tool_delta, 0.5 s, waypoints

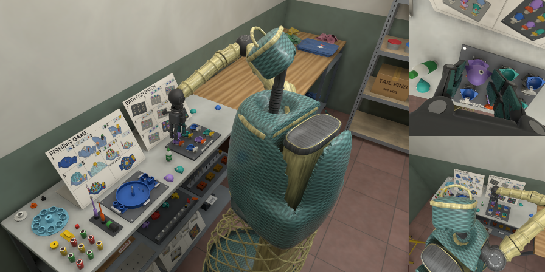R -115 1049 1374, 0 100 -1, 55 0 84, 57. Camera 1137, 2 61 79, 100 -3 0

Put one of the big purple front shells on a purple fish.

R500500509500500500490
